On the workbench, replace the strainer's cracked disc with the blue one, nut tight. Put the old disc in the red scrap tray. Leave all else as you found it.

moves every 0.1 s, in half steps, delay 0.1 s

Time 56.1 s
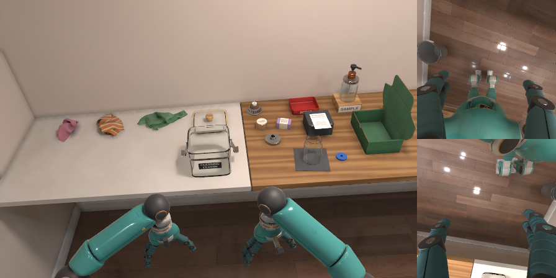C541 R523743402500600501404500473126t500425646i512574647m488574647e573723360 L448757412499600500596501527126t500575645i512426647m488426647e389727376

hold
R500496500 L500496500
R500488498e502490500 L500488498e501498506
R500478498e502478500 L502476498e501492508
R502468498e502468498 L500466500e503482508
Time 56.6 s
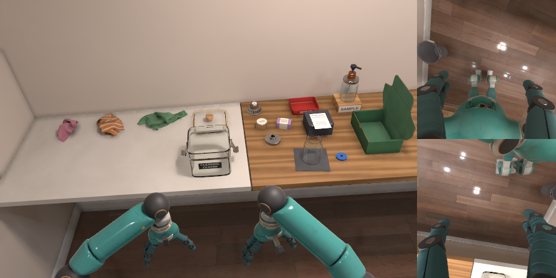C541 R523740401500600501404500473126t500425646i512574647m488574647e573720360 L448754412499600500596501527126t500575645i512426647m488426647e389726376

R502458498e499460496 L500458498e507474503
R500450500502500500500e495456497 L500450498502500500500e508468501
R500450500e495456497 L500450500e510468500
R500454500e495458497 L500454500e510466498
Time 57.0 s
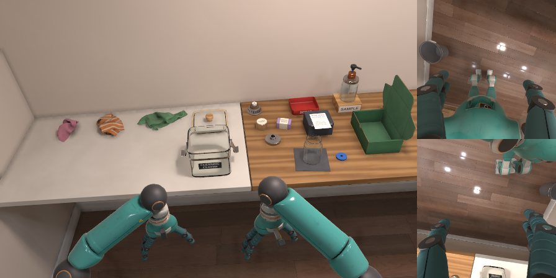C541 R523730401500600502404500473126t500425646i512574647m488574647e572711359 L448743411500600501596500527126t500575645i512426647m488426647e391719377

R500458500e497460496 L500460500e508466499
R500462500e500462498 L500462500e506464497
R500462500e500462498 L500462500e505462495
R500458500e499460496 L500458500e507460495
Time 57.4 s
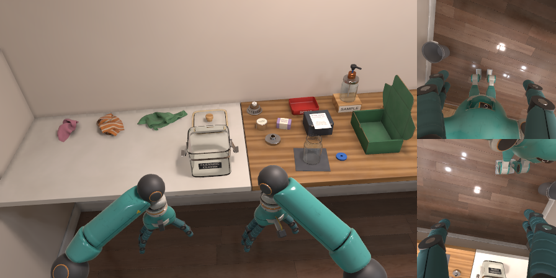C541 R523721401500600502404500473126t500425646i512574647m488574647e571702358 L448734411499600501596500527126t500575645i512426647m488426647e392711376

R500456500e499458496 L500456500e507458493
R502458500e502458498 L500458500e505456493
R502458498500500502500e504460499 L500458500e505456493
R500458498e502460498 L500458500e505456491
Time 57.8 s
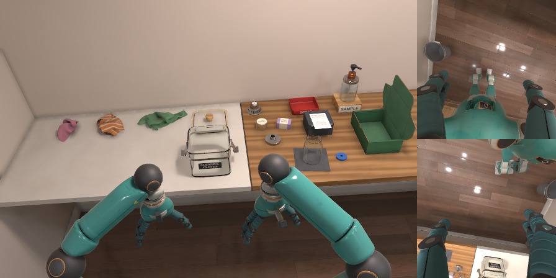C541 R524711401499600502404500473126t500425646i512574647m488574647e571692358 L448724411499600501596500527126t500575645i512426647m488426647e394702374

R500460500e499458496 L500460498e505460493
R500460500e499456496 L500458498500500502500e507460493
R500460500e501454496 L500458500e507458491
R500458500e501452494 L500460500e505458491
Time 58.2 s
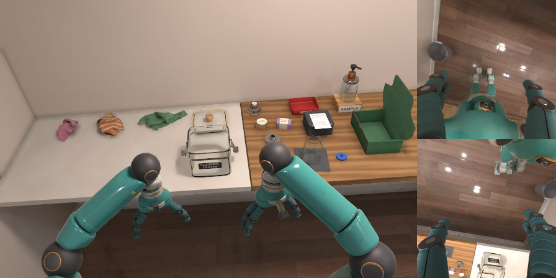C541 R524702401499600502404500473126t500425646i512574647m488574647e571683357 L448715411499600501596501527126t500575645i512426647m488426647e395692372

R500460500e499450492 L500460502e505460491
R500468502e501452492 L500468502e505464491
R499478504e503458493 L498480502500500498500e501470492
R499490506498500498500e500476502 L499492504e499484496
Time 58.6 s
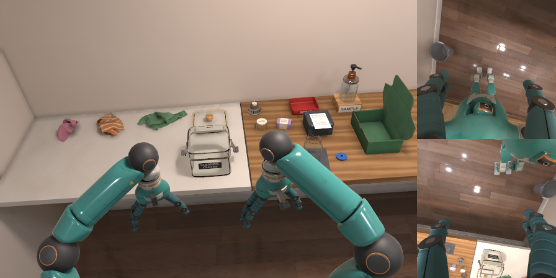C541 R524695401499600502404500473126t500425646i512574647m488574647e572672355 L448708411499600501596501527126t500575645i512426647m488426647e396684370

R499500506 L499502506498500500500
hold
hold
L501494496
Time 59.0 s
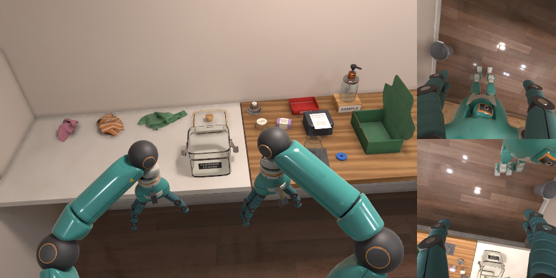C541 R523695402500600501404500473126t500425646i512574647m488574647e571672356 L448709412499600499596501527126t500575645i512426647m488426647e396684371

hold
hold
hold
hold
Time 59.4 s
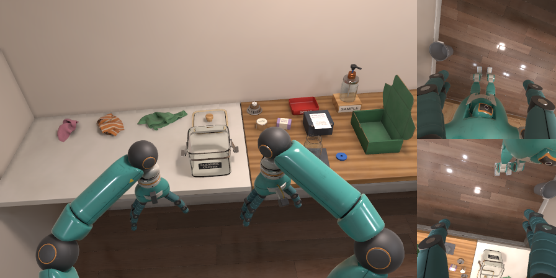C541 R523695402500600501404500473126t500425646i512574647m488574647e571672356 L448708412499600500596501527126t500575645i512426647m488426647e396684371

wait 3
B501500500
B504499499
B510497498
B516494497
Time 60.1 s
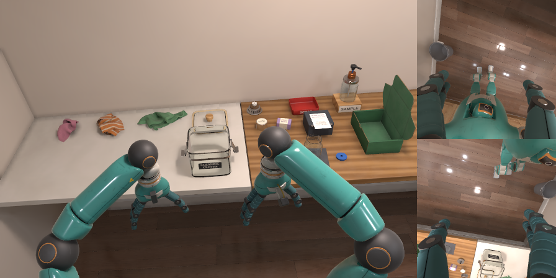C541 R524694403500600501404500473126t500425646i512574647m488574647e571672357 L449708413499600500596501526126t500575645i512426647m488426647e396684373

B522492495
B527490494
B532489493
B537487492
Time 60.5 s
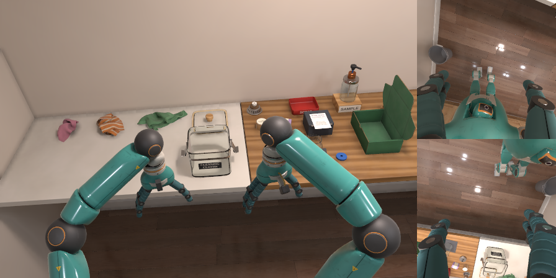C541 R526695415500600501403500475126t500425646i512574647m488574647e573672368 L452708427499600500597501525126t500575645i512426647m488426647e398684386

B542486491
B547484490
B551482489
B554481488
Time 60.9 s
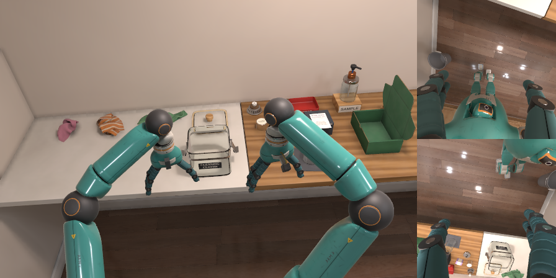C541 R531694435500600501403500478126t500425646i512574647m488574647e577672386 L457708449499600500598501522126t500575645i512426647m488426647e402684410

B557480488
R500500500 B561479487
B563478486
B565477486
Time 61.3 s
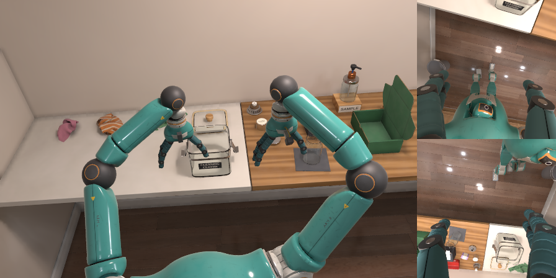C541 R538695460500600501402500482126t500425646i512574647m488574647e582672410 L464708477499600500598501518126t500575645i512426647m488426647e409684441

B566476486
B567476485
B567476485
B568476485
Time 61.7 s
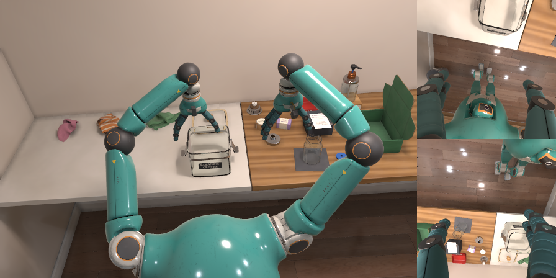C541 R548695489500600501401500486126t500425646i512574647m488574647e589672437 L475708509499600500599501513126t500575645i512426647m488426647e417684475

B568476486
B567477486
B565477486
B563477486
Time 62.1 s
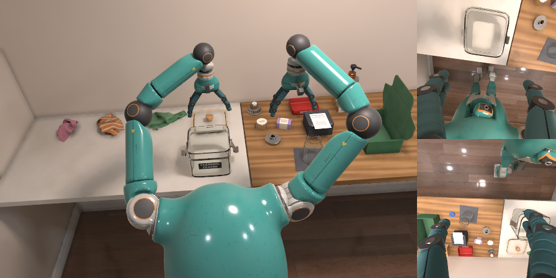C541 R558695517500600501400500491126t500425646i512574647m488574647e597672463 L486708541499600500600501509126t500575645i512426647m488426647e427684509

B560479487
B558480487
B555481488
B551482489
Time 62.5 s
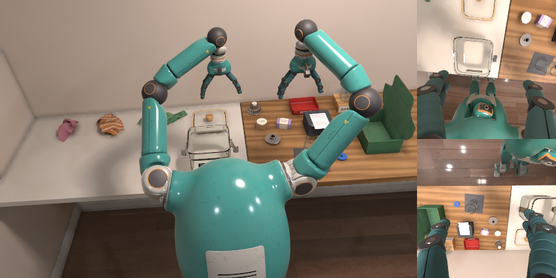C541 R568695541500600501400500495126t500425646i512574647m488574647e605672485 L498708567499600500600501505126t500575645i512426647m488426647e437684538

B546483490
B542485491
B538487492
B533489493
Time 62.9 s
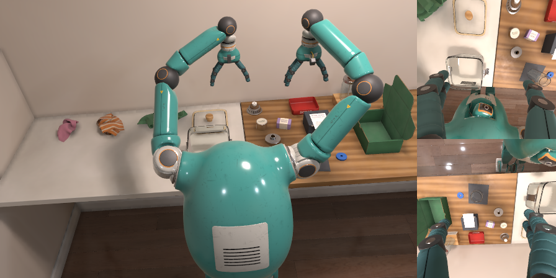C541 R577695558500600501400500497126t500425646i512574647m488574647e612672502 L507708587499600500600501502126t500575645i512426647m488426647e446684559

B528491494
B522492495
B517494496
B511496498
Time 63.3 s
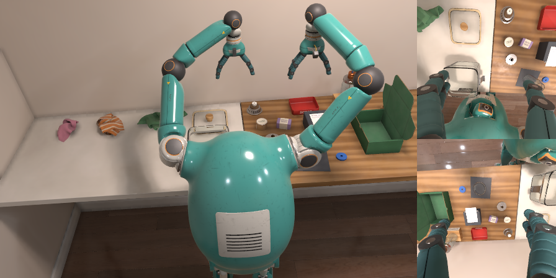C541 R582695568500600501400500499126t500425646i512574647m488574647e616672510 L512708597499600500600501500126t500575645i512426647m488426647e450684571

hold
hold
hold
hold
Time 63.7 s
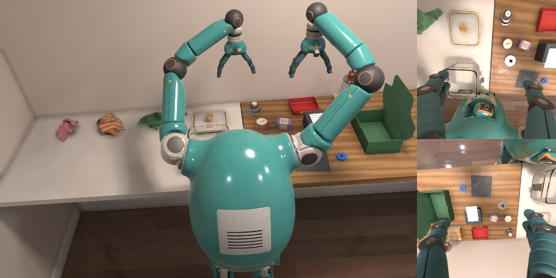C541 R582694568500600501400500499126t500425646i512574647m488574647e616671511 L512708598499600500600501500126t500575645i512426647m488426647e451684572

hold
hold
hold
R504498499502504502500
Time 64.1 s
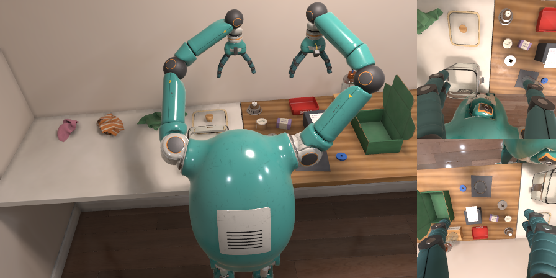C541 R582695568500600501400500499126t500425646i512574647m488574647e616672511 L512708598499600500600501500126t500575645i512426647m488426647e451684572

R509498503505508503500
R515496504505512505500
R521496505507516507500
R526496508510520511500e518512485
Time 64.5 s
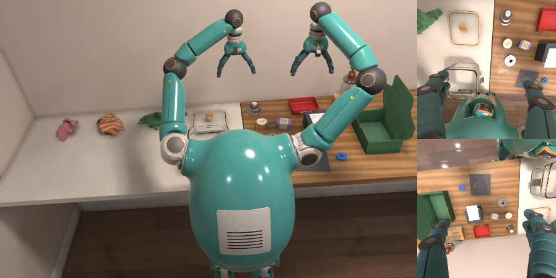C541 R585694569497600505400496508126t500425646i512574647m488574647e619674510 L512708598499600500600501500126t500575645i512426647m488426647e451684572

R530496510510524515500e522514483
R534494511511528517500e526520484
R539496514511532519500e530526485
R543500518511536521500e532532487
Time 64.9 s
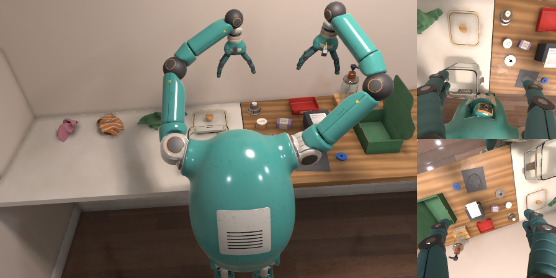C541 R592693572486598515406482528126t500425646i512574647m488574647e625678506 L512708598499600500600501500126t500575645i512426647m488426647e451684572

R543500520512538523500e535536489
R544504524510538527500e535540493
R543506528508538529500e534544499
R542510534505540532500e535546505
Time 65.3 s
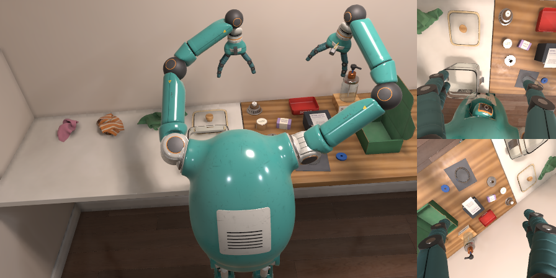C541 R602693577473592529423461551126t500425646i512574647m488574647e632687505 L512708598499600500600501500126t500575645i512426647m488426647e451684572

R536514539503540534500e534548511
R529516544501538534500e529546518
R522520553500536536500e526550526
R513518559498534537500e524548535
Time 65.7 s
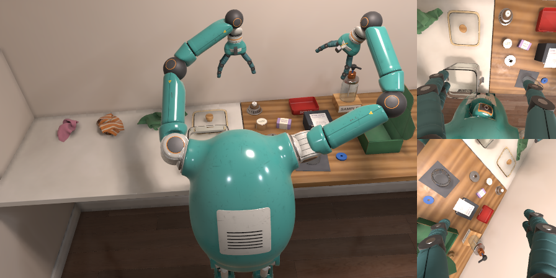C541 R609696588458582540455443569126t500425646i512574647m488574647e639698509 L512708598499600500600501500126t500575645i512426647m488426647e451684572

R501518562493532535500e517546544
R488518569491530536500e510540549
R475516573489528534500e504534554
R463508573489524532500e497524561
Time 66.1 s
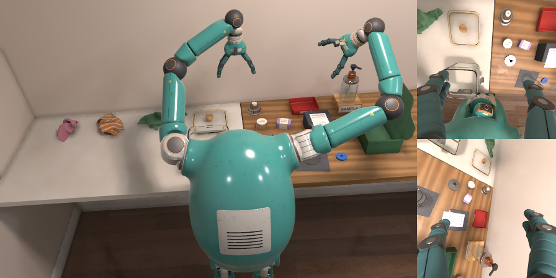C541 R606700603447571546489440580126t500425646i512574647m488574647e642707520 L512708598499600500600501500126t500575645i512426647m488426647e451684572

R450506572486522528500e491520560
R438506572484520527500e484512567
R426504570483516523500e477502564
R415512568482514515500e470498569
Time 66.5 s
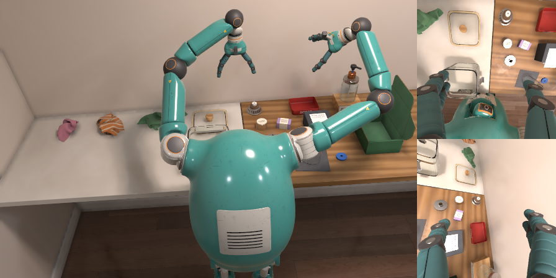C541 R593701619439565546512451586126t500425646i512574647m488574647e638710535 L512708598499600500600501500126t500575645i512426647m488426647e451684572

R408522561479510505500e461490573
R403536551475504498500e453484574
R403550539474498488500e446484571
R409562526474494478500e439478566
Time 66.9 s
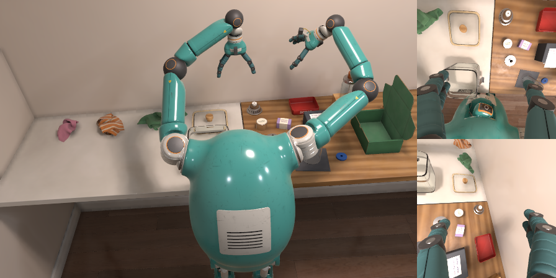C541 R572709630442574535515468594126t500425646i512574647m488574647e628707552 L512708598499600500600501500126t500575645i512426647m488426647e451684572

R422568516475492471500e438476560 Le498498498
R432566506477490467500e435478554
R443564501478490465500e437478548
R453552497482490464500e437474538 Le502502502
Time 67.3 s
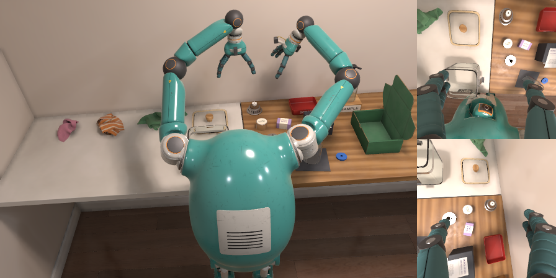C541 R557724632460590516502484599126t500425646i512574647m488574647e614702564 L512708598499600500600501500126t500575645i512426647m488426647e451683571

R465548493484492464500e442476529
R474542492487494466500e446484529
R479522493491494469500e448478520
R485522494492496473500e454480515
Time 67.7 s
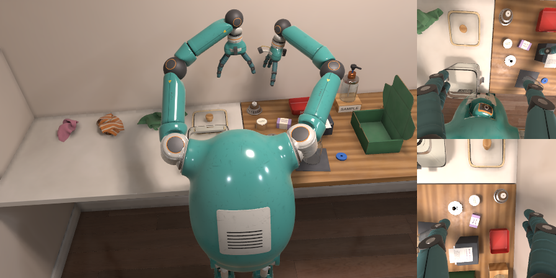C541 R551732631484599505494494600126t500425646i512574647m488574647e602697570 L512708598499600500600501500126t500575645i512426647m488426647e451683572

R489520494492496477500e461486512
R493510495495498481500e469488509
R495506497498498484500e475492508
R498504498498500490500
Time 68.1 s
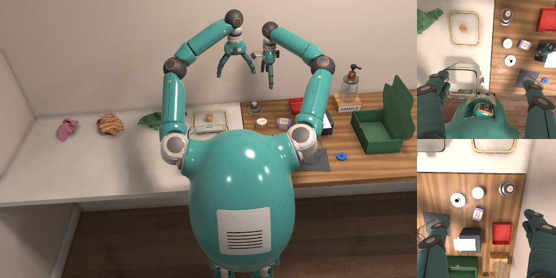C541 R550736629499600500492500600126t500425646i512574647m488574647e594694572 L512708598499600500600501500126t500575645i512426647m488426647e451684572

R498504498499500496500
hold
hold
R499504504500502500500t500501500i500499500m500499500 L502500500504502499500t500498500i500502500m500502500
